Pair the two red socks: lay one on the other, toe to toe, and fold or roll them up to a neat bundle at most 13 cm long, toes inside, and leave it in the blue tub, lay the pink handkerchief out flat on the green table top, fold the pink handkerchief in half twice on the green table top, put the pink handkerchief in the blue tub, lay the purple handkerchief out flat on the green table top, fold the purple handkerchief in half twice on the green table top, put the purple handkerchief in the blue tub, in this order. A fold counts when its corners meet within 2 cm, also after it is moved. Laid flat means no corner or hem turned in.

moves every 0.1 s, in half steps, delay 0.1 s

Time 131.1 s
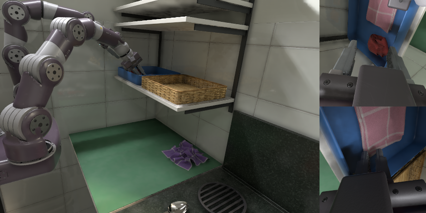C519 R480544505554576537563435542034e422495419 L451517520567564537447577464060e356481458

R501428486509500486500
R500454490
hold
hold
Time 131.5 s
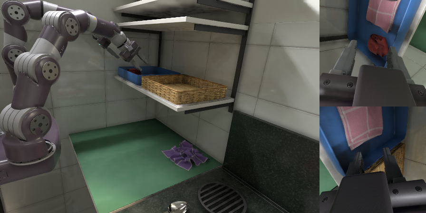C519 R480532503560570540558428539040e421492416 L450516520567564537447577464060e356481458

hold
hold
hold
R518510522500500500473
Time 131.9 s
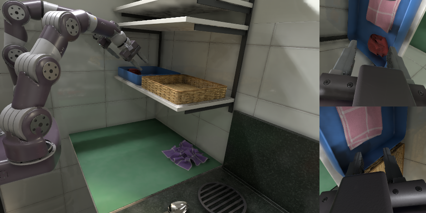C519 R480532503560570540558428539040e421492416 L451517520567564537447577464060e356481458

R535522545500500502460
R541534554
R538538549
R532542540
